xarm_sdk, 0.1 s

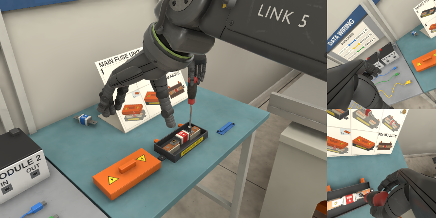R 514 -122 242, -14 35 -93, 35 -86 -38, 33, tips 12 18 104, 18 63 106, 3 63 106, -11 57 102, -23 58 92. L 399 377 425, 0 0 -100, -100 0 0, 81, tips 13 10 103, 18 -89 104, 3 -90 105, -11 -90 102, -24 -88 86. Base. Camera 201 678 648, 40 -76 -51, -89 -46 -1
right.set_servo_cartesian([514.2, -122.3, 242.3, -157.9, -0.1, 21.9])
right.set_gripper_position(343)
right.move_thumb(12.2, 17.6, 104.4)
right.move_index(17.7, 63.0, 105.7)
right.move_middle(2.7, 62.5, 105.5)
right.move_ring(-10.9, 56.8, 102.0)
right.move_little(-22.8, 58.4, 92.0)
left.set_servo_cartesian([398.9, 377.0, 424.9, 179.9, -0.1, -90.0])
left.set_gripper_position(850)
left.move_thumb(12.6, 10.4, 103.3)
left.move_index(17.7, -89.0, 104.3)
left.move_middle(3.4, -89.5, 105.2)
left.move_ring(-10.6, -90.1, 102.1)
left.move_little(-23.7, -87.9, 85.7)
base.move(0.0, 0.0, 0.0)

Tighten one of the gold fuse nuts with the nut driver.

right.set_servo_cartesian([514.0, -121.5, 241.8, -157.8, 0.0, 56.9])
right.set_gripper_position(443)
right.move_thumb(12.2, 12.1, 104.4)
right.move_index(17.6, 67.3, 105.6)
right.move_middle(2.8, 66.3, 105.5)
right.move_ring(-10.9, 66.8, 102.0)
right.move_little(-22.8, 68.4, 92.0)
left.set_servo_cartesian([398.7, 376.7, 425.0, 179.9, -0.1, -90.0])
